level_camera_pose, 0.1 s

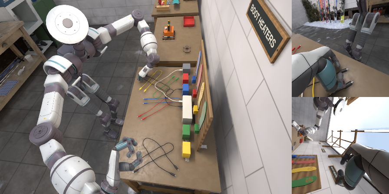R -104 657 249, 89 6 45, -34 -57 75, 10, tips 24 36 133, 26 80 136, 9 55 93. L -157 1112 1132, -13 95 27, 69 -11 72, 11, tips 24 -36 133, 26 -80 135, 9 -54 92. Base. Camera 1127, -9 78 62, 99 11 0
R474664312589506545466443575010t500500500i500500500m500500500 L461778533487595527569489572011t500500500i500500500m500500500 B500500500

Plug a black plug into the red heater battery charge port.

L460781533487596526569489572011t499501500
